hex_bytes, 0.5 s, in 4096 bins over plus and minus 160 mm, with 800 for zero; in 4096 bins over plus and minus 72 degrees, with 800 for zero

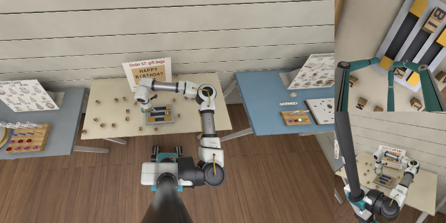R -148 879 350, -1 100 7, 8 7 -99, 33, tips 0 -39 200, 13 7 200, -12 9 200. Base. Camera 918, 0 93 36, 100 0 0

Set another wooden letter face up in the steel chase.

8007F37047977FB800CF980080A7F38008008008027F17F6800800800
